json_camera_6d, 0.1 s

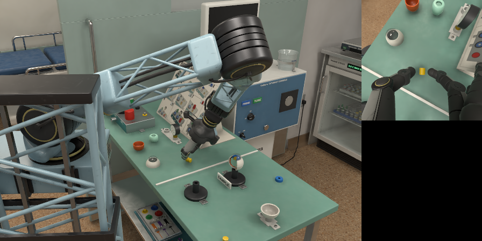R 36 125 1406, -39 67 64, 58 -36 73, 30, tips 0 -28 176, 30 125 157, 0 25 178, -30 125 157. Base. Camera 790, 0 -89 -45
{"arm": {"position": [0.036, 0.125, 1.406], "rotation": [-0.720, -0.649, 0.244, 0.576, -0.363, 0.733], "gripper": 0.030, "thumb": [0.000, -0.028, 0.176], "index": [0.030, 0.125, 0.157], "middle": [0.000, 0.025, 0.178], "ring": [-0.030, 0.125, 0.157]}, "base": [0.000, 0.000, 0.000]}

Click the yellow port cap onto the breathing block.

{"arm": {"position": [0.040, 0.130, 1.406], "rotation": [-0.744, -0.606, 0.282, 0.576, -0.368, 0.731], "gripper": 0.030, "thumb": [0.000, -0.028, 0.175], "index": [0.030, 0.125, 0.157], "middle": [0.000, 0.026, 0.178], "ring": [-0.030, 0.125, 0.156]}, "base": [0.000, 0.000, 0.000]}
